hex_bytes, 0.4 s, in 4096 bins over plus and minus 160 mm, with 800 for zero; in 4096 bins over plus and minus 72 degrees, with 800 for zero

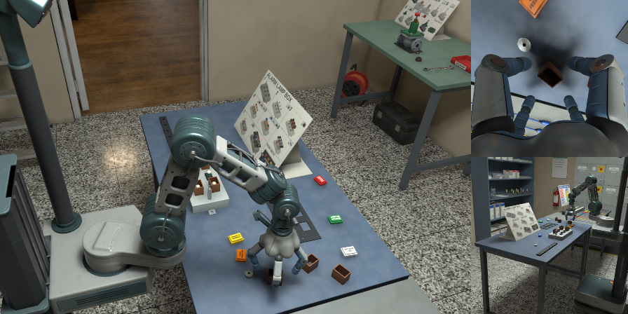R 150 980 780, 0 100 0, 99 0 -10, 90, tips 0 -54 157, 54 0 158, 0 55 158, -55 0 157. Base. Camera 1045, 2 60 80, 100 -3 0

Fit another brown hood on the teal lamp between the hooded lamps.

80F80091D807802800AB08008A580276480080280075D802896800802800800800
